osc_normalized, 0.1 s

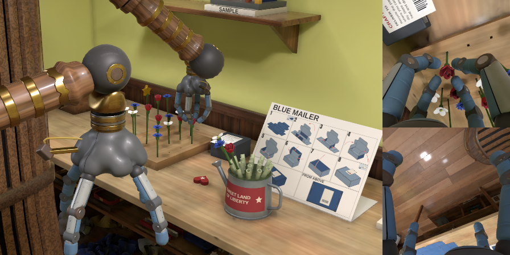R 497 -232 327, 0 0 -100, 0 100 0, 195, tips 0 -110 179, 109 0 179, 0 109 179, -109 0 179. L 73 839 141, 1 -2 -100, 22 -98 2, 36, tips 0 27 179, 28 0 179, 0 -28 178, -28 0 178. Camera 1037 -911 816, -46 82 -34, 87 49 2

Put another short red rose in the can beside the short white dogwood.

[0.000, 0.000, 0.000, 0.000, 0.000, 0.000, -1.00, 0.000, 0.000, 0.000, 0.000, 0.000, 0.000, 0.000, 0.000, 0.000, 0.000, 0.000, 0.000, 0.007, -0.009, -0.089, 0.000, 0.000, 0.000, 0.71, 0.000, -0.021, -0.012, -0.034, 0.000, -0.019, 0.000, 0.033, -0.019, 0.033, 0.000, -0.019]
